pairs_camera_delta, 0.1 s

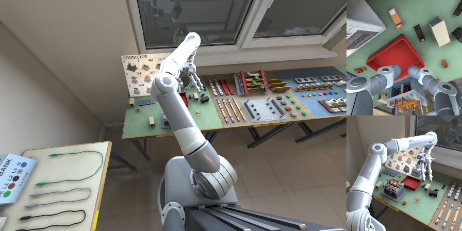R 82 -212 852, -9 78 61, 87 36 -33, 12, tips 0 -19 175, 30 125 157, 0 17 178, -30 125 157. Base. Head -3 56. Camera 703, 0 -56 -83

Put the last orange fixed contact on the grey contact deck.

position x=+14 y=-15 z=+19 rotation rx=-2.0 ry=+10.1 rz=+19.5 grip=-1 thumb thumb_x=+0 thumb_y=+0 thumb_z=+0 index index_x=+0 index_y=+0 index_z=+0 ring ring_x=+0 ring_y=+0 ring_z=+0 | base forward=+0 left=+0 turn_left=+0.0
